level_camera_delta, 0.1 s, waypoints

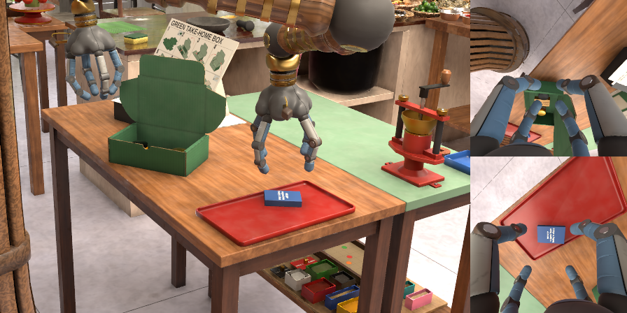R 141 604 1526, 9 100 0, -71 7 71, 121, tips 0 -71 179, 70 0 179, 0 70 179, -70 0 179. L -353 557 1851, 16 98 -7, -49 14 86, 50, tips 0 35 179, 35 0 179, 0 -35 179, -34 0 179. Base. Camera 724, 1 37 93, 100 -4 0

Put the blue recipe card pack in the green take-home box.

R520520500501499500482t500511500i489500500m500489500r511500500 L500500500500501500501t500500500i500500501m500500500r500500500 B500500500
